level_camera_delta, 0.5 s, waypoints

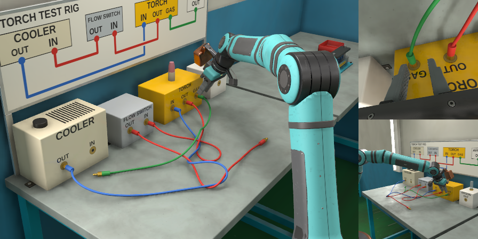R 105 657 1540, -41 86 30, -60 0 -80, 32. Camera 750, 1 45 89, 100 -2 0

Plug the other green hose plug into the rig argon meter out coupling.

R390473325505462510500
